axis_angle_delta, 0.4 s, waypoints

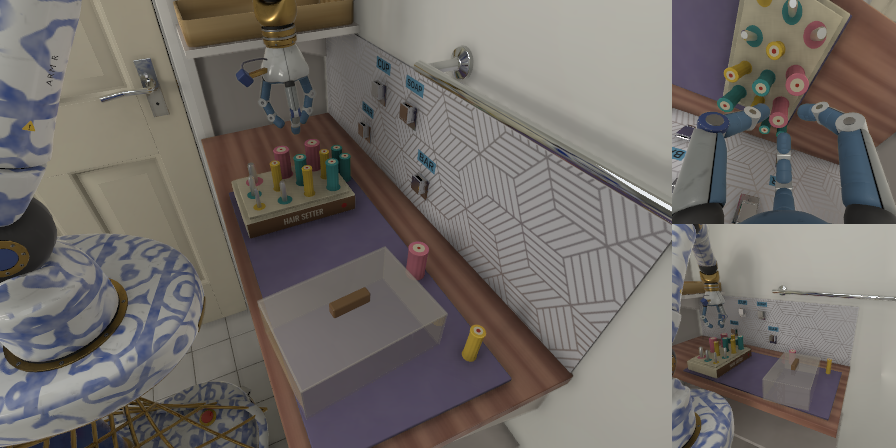R 400 364 176, 3 -2 -100, -19 98 -3, 36, tips 0 -27 146, 23 13 146, -22 13 146. Base. Camera 430 -358 523, 5 75 -66, 99 -10 -3

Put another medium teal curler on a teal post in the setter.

position: 7.6 1.7 -3.0; rotation: 0.27 0.56 -0.78 7.8; gripper: 3.1; thumb: 0.0 0.3 0.0; index: -0.5 -0.3 -0.1; middle: 0.5 -0.3 0.0
base: 0.0 0.0 0.0
